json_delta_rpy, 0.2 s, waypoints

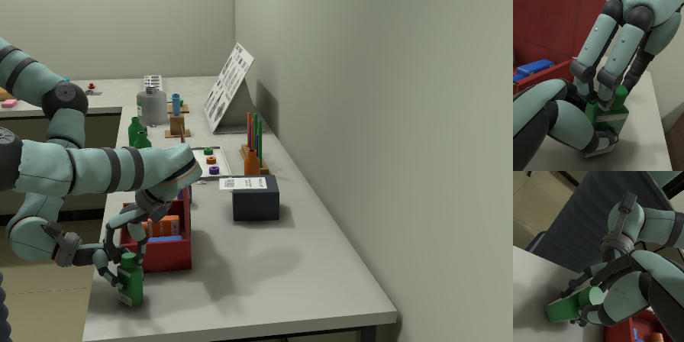R 461 -62 870, 1 0 -100, -96 29 -1, 28, tips 13 19 105, 18 59 105, 3 60 105. L 463 -62 822, 64 -59 -50, -68 -74 1, 23, tips 14 -22 104, 17 -57 105, 4 -57 105. Base. Camera 666 -1025 1383, 3 94 -34, 100 -3 0

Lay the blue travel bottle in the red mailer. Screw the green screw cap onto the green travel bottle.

{"right": {"position": {"x": -0.4, "y": 0.5, "z": 0.3}, "rotation": {"roll": -0.6, "pitch": -0.3, "yaw": 7.5}, "grip": 0.26, "thumb": {"thumb_x": 0.0, "thumb_y": 2.0, "thumb_z": 0.0}, "index": {"index_x": 0.0, "index_y": -5.0, "index_z": 0.0}, "middle": {"middle_x": 0.0, "middle_y": -5.0, "middle_z": 0.0}}, "left": {"position": {"x": -0.1, "y": 0.1, "z": -0.1}, "grip": 0.10, "thumb": {"thumb_x": 1.9, "thumb_y": -20.5, "thumb_z": -5.9}, "index": {"index_x": -0.3, "index_y": 13.3, "index_z": -4.1}, "middle": {"middle_x": 0.2, "middle_y": 6.8, "middle_z": -2.1}}, "base": {"forward": -0.1, "left": 0.0, "turn_left": 0.0}}
